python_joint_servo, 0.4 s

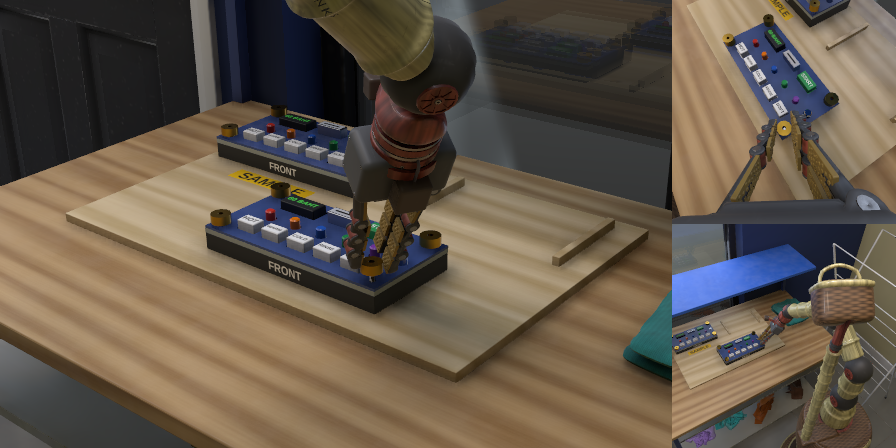R joints -11 -3 48 86 44 42 83, 575 236 84, 13 50 -85, 97 -26 0, 22. Torso joints 47. Base. Camera -6 -603 589, 49 76 -42, 83 -55 -3
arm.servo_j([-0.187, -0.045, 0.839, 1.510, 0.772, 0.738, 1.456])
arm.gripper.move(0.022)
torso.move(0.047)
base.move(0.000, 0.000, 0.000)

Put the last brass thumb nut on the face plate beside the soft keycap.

arm.servo_j([-0.186, -0.040, 0.834, 1.514, 0.776, 0.735, 1.450])
arm.gripper.move(0.016)
